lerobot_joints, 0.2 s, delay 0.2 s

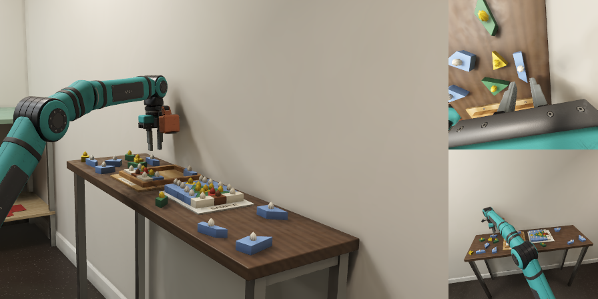R joints -43 37 51 -2 93 117, 758 630 71, 2 -4 -100, 97 26 0, 28. Camera 312 -1240 437, 35 92 -19, 93 -36 3
{"j1.pos": -42.7, "j2.pos": 36.8, "j3.pos": 51.3, "j4.pos": -2.4, "j5.pos": 92.5, "j6.pos": 117.4, "grip.pos": 25}

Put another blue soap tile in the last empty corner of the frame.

{"j1.pos": -43.4, "j2.pos": 37.6, "j3.pos": 50.2, "j4.pos": -0.3, "j5.pos": 91.7, "j6.pos": 118.1, "grip.pos": 25}
